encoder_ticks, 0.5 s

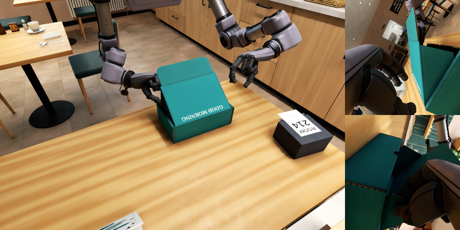R joints -9 3 126 62 -60 -120, 480 -118 109, 90 23 -36, -18 97 17, 0, tips 14 40 123, 21 52 123, 5 54 124, -12 43 56, -28 41 50. L joints 25 17 99 85 -93 -82, 540 156 158, 35 -50 -79, 24 86 -44, 40, tips 15 -20 124, 23 -74 125, 5 -74 125, -11 -40 66, -27 -38 59. Torso joints 438. Base. Camera 1068 -271 567, -72 23 -66, 34 94 -4
1941,2086,3476,2759,1360,678,0,14,40,123,21,52,123,5,54,124,-12,43,56,-28,41,50,2330,2244,3176,3011,990,1116,40,15,-20,124,23,-74,125,5,-74,125,-11,-40,66,-27,-38,59,438,0,0,2048

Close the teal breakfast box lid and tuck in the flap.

1942,2089,3474,2763,1361,679,0,24,63,113,20,40,117,5,44,119,-12,43,56,-27,40,51,2467,2093,2958,2912,876,1045,51,15,-15,124,23,-79,125,5,-80,126,-11,-40,66,-27,-38,58,438,0,0,2048
